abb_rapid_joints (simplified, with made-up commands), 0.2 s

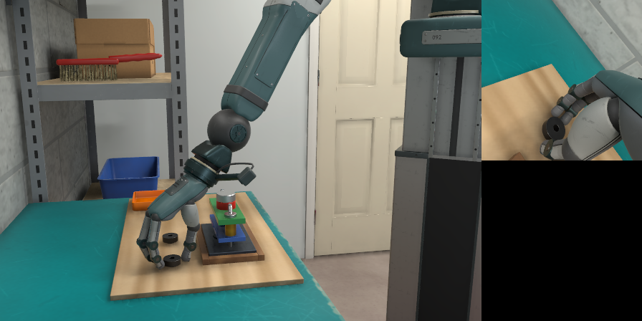R joints 34 88 61 -7 0, 627 -365 25, 2 -1 -100, 83 -56 2, 32, tips 15 23 124, 24 71 126, 7 69 125. Torso joints 855. Base. Camera 1235 104 350, -86 -47 -21, -48 88 -1
MoveAbsJ [34.1,87.6,61.3,-7.2,-0.1], v10, fine, tool0;
g_MoveTo 32.1;
Set_thumb [14.8,22.9,124.4];
Set_index [24.0,70.6,125.5];
Set_middle [6.7,69.3,125.3];
Set_torso [855.4];
Set_base [0.0,0.0,0.0];

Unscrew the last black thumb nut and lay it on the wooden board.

g_MoveTo 64.0;
Set_thumb [14.8,7.8,124.3];
Set_index [24.0,85.4,125.5];
Set_middle [6.7,86.0,125.2];
